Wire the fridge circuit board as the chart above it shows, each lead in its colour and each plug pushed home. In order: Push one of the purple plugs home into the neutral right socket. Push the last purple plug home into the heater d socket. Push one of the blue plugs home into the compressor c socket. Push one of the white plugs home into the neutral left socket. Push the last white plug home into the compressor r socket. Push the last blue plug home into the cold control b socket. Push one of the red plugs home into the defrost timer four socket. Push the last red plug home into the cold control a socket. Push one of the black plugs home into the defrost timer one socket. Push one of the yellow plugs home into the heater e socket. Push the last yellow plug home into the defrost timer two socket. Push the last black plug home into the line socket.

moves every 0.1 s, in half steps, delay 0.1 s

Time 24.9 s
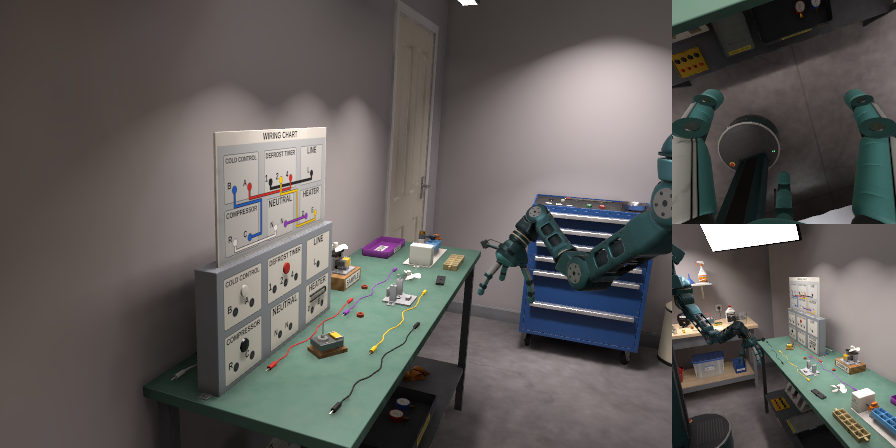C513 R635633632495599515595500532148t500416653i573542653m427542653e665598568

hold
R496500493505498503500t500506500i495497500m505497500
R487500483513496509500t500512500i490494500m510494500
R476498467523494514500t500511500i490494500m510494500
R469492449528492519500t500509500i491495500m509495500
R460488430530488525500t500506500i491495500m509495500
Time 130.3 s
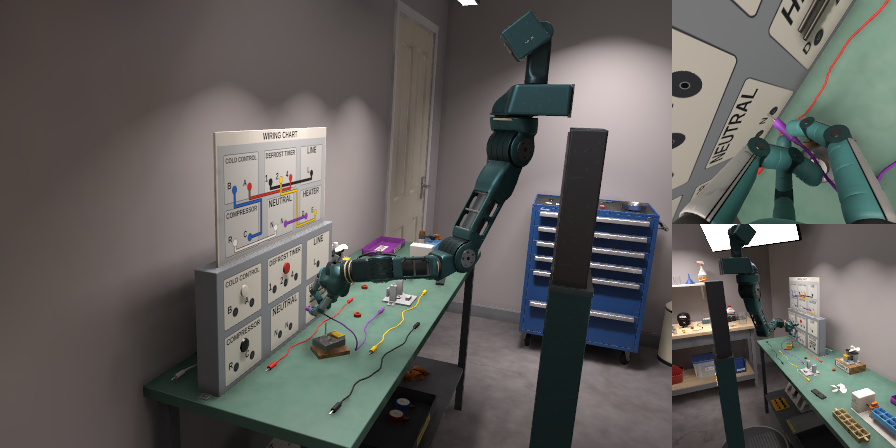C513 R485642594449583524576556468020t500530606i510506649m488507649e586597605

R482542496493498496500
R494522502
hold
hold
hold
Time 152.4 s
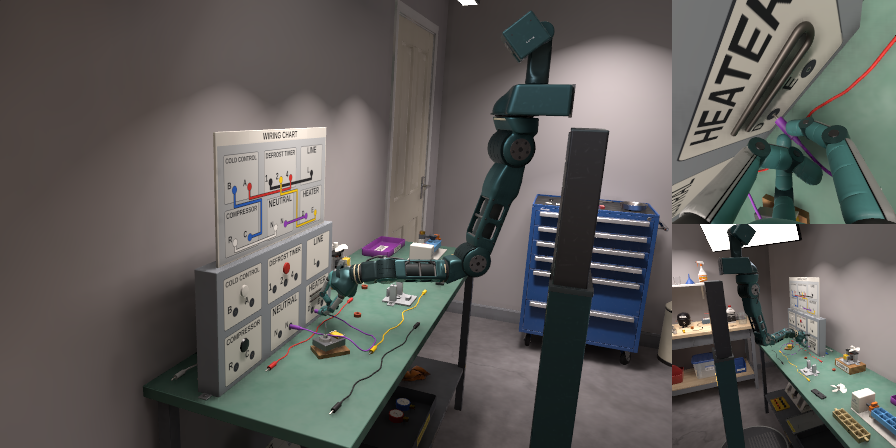C513 R493650627443580517577559476019t500530607i510506650m490506650e604607623

hold
hold
Ri491495493m508495494
Ri511506498m489506498
Rt500500499
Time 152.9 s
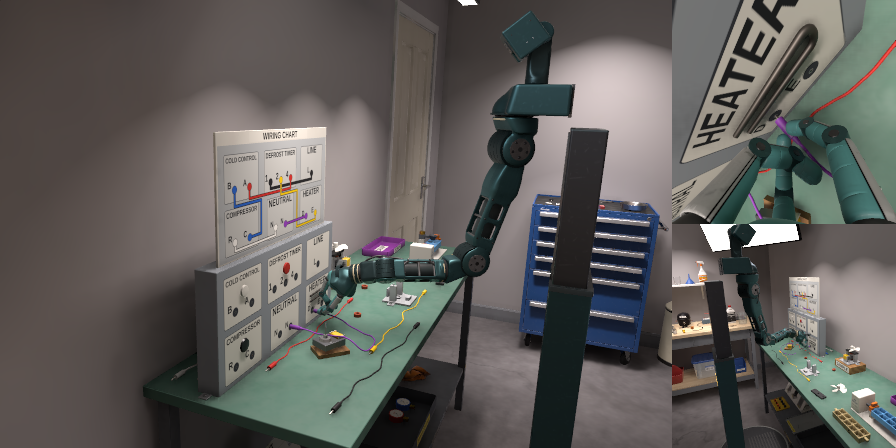C513 R493650627443580518577559476019t500530607i510506650m490506650e604607623

Ri511506498m489506498
Ri508505502m492505502
Ri502501503m498501503
Ri498499504m501499504
Rt500500501m503498503
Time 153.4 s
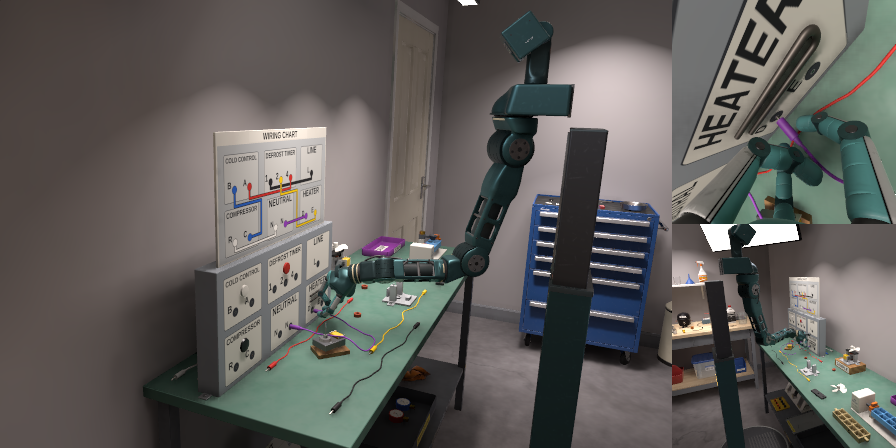C513 R492650627443580517577560476038t500530606i522513650m478513650e603607623

hold
Ri498499501m502499501
hold
hold
R508502498
R515504494
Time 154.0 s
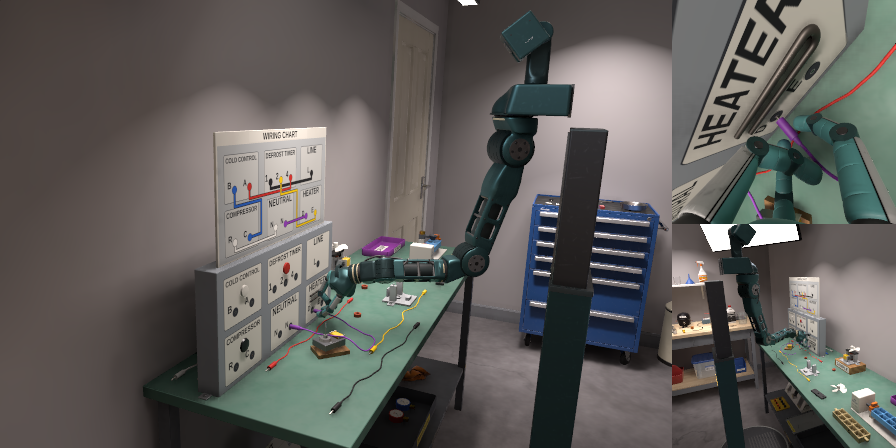C513 R492650627443580517577560476032t500530607i519511653m481511653e604607623

R517504493
R513504494
R507502496
hold
hold
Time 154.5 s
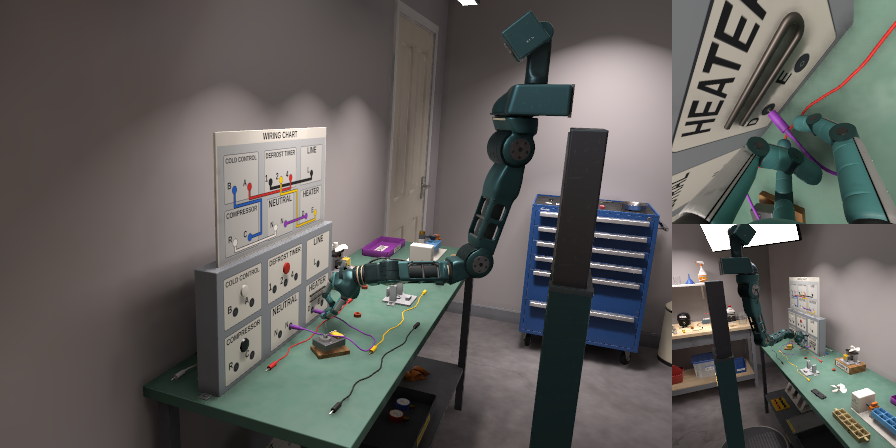C513 R495651626443580518577560476032t500530607i519511653m481511653e606608623

hold
Ri483490495m516491495
Ri478487487m522487487
Ri478487486m522487486
Ri479488484m521488484
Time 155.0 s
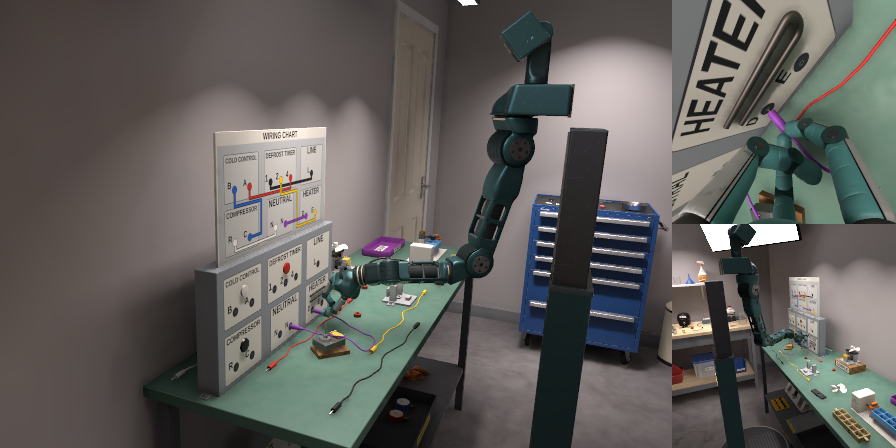C513 R496651626443580518577560476016t500530607i508505649m492505648e606608623

Ri480488483m520489483
hold
hold
Rt500500499
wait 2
R498502501
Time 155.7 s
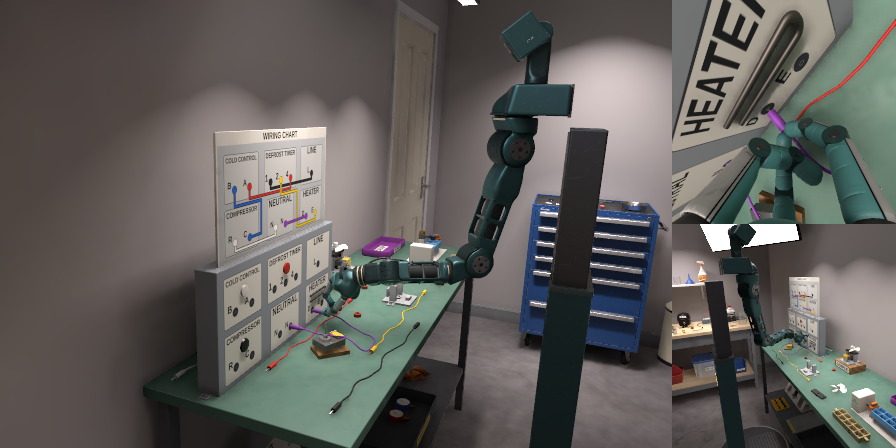C513 R495651625443580517577560476015t500530606i509505649m493504647e606608623

R496504501
R493504504
R488502507
R484502509
R478500510
